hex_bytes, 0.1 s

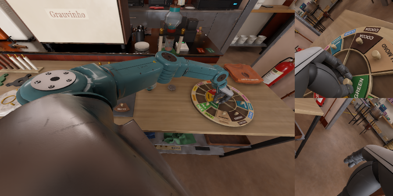R 490 320 -274, 0 100 0, 95 0 31, 96, tips 15 -12 123, 21 106 124, 4 106 125. L 431 486 358, 1 100 0, -100 1 2, 7, tips 13 -34 124, 23 -56 125, 6 -56 125. Base. Head 52 52. Camera 523, 0 78 62, 100 0 0

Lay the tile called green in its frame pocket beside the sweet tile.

800800800800800800000800800800800800800800800800800800800800800800FFF7EE82680D8077EA802800800800800800800800800
